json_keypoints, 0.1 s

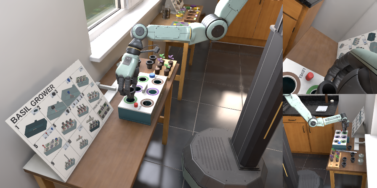R 639 201 135, 0 0 -100, 43 90 0, 42, tips 20 24 149, 30 85 150, 8 85 149, -13 51 68. Base. Camera 539 1018 730, 5 -80 -60, -100 -5 -1
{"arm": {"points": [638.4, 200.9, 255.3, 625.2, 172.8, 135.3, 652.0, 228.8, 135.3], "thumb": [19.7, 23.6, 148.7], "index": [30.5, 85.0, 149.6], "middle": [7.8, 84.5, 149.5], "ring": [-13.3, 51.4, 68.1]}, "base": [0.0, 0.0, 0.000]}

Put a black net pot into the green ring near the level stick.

{"arm": {"points": [638.5, 200.9, 251.1, 629.4, 179.5, 131.1, 649.1, 222.2, 131.2], "thumb": [20.4, 33.1, 146.8], "index": [30.0, 80.8, 148.9], "middle": [7.8, 79.4, 148.3]}}
